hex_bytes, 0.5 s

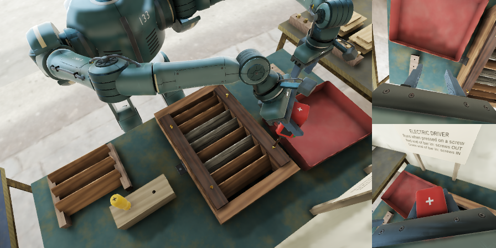R 244 490 265, 65 71 -28, -40 1 -91, 42. L 326 554 481, 1 100 0, -86 1 -51, 56. Base. Camera 743, -7 87 49, 100 8 0

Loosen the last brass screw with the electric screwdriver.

89D80D740800800800B5B8008008008008008007E8800800800
